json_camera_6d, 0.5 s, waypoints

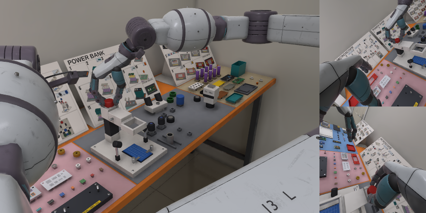R -175 -24 950, 0 89 46, -100 2 -4, 25, tips 21 37 152, 30 82 154, 6 81 154. L -290 78 682, 2 88 47, 48 40 -78, 119, tips 22 14 152, 30 -130 154, 6 -130 154. Base. Camera 608, -2 -88 -47
{"right": {"position": [-0.175, -0.024, 0.950], "rotation": [0.046, 0.461, -0.886, -0.999, 0.024, -0.040], "gripper": 0.025, "thumb": [0.021, 0.037, 0.152], "index": [0.030, 0.082, 0.154], "middle": [0.006, 0.081, 0.154]}, "left": {"position": [-0.290, 0.078, 0.682], "rotation": [0.876, -0.240, 0.418, 0.482, 0.401, -0.779], "gripper": 0.119, "thumb": [0.022, 0.014, 0.152], "index": [0.030, -0.130, 0.154], "middle": [0.006, -0.130, 0.154]}, "base": [0.000, 0.000, 0.000]}

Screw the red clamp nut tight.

{"right": {"position": [-0.177, -0.023, 0.949], "rotation": [-0.766, 0.300, -0.568, -0.642, -0.371, 0.670], "gripper": 0.010, "thumb": [0.023, 0.053, 0.148], "index": [0.029, 0.072, 0.151], "middle": [0.006, 0.074, 0.152]}, "left": {"position": [-0.290, 0.079, 0.681], "rotation": [0.876, -0.239, 0.418, 0.482, 0.401, -0.779], "gripper": 0.119, "thumb": [0.022, 0.014, 0.152], "index": [0.030, -0.130, 0.154], "middle": [0.006, -0.130, 0.154]}, "base": [0.000, 0.000, 0.000]}
